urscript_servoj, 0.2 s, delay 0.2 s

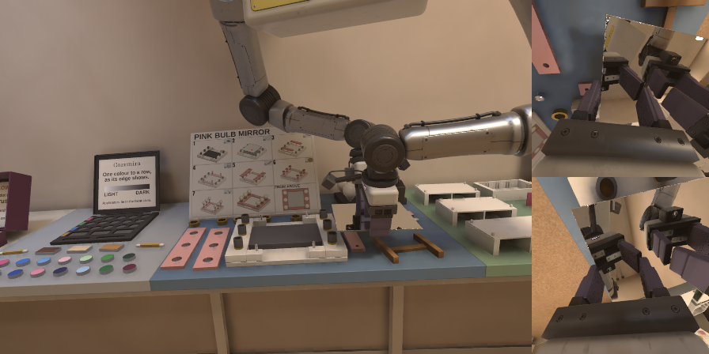R joints 5 30 -103 116 -17 -85 -4, 36 -67 85, 24 7 -97, 93 28 25, 56. L joints 38 12 -110 102 45 -71 28, 150 -34 85, -24 -8 -97, -93 -27 25, 56. Torso joints 647. Base. Camera -643 -123 361, 88 40 -24, 40 -92 -8
servoj([0.0810, 0.5237, -1.8045, 2.0287, -0.2941, -1.4818, -0.0652]) # right
rq_move(103) # right
servoj([0.6560, 0.2154, -1.9155, 1.7736, 0.7790, -1.2348, 0.4965]) # left
rq_move(103) # left
set_torso([0.647])
set_base([0.000, 0.000, 0.0000])

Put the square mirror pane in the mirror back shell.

servoj([0.0417, 0.3395, -1.7879, 1.9171, -0.2937, -1.5454, -0.1012]) # right
rq_move(106) # right
servoj([0.6461, 0.4031, -1.9543, 1.9242, 0.6952, -1.2004, 0.5193]) # left
rq_move(106) # left
set_base([0.000, 0.000, -0.0001])
